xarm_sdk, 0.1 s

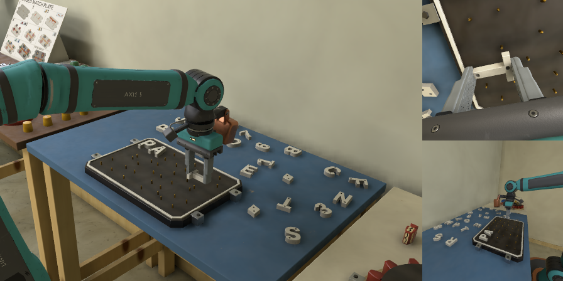R 400 -217 71, -1 -1 -100, 37 93 -1, 47. Camera -516 -557 652, 85 29 -44, 34 -94 4
arm.set_servo_cartesian([399.9, -217.5, 70.5, -179.5, -0.2, 158.5])
arm.set_gripper_position(360)

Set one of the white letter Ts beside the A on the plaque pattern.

arm.set_servo_cartesian([436.4, -179.3, 70.5, -179.8, 0.1, 133.0])
arm.set_gripper_position(284)
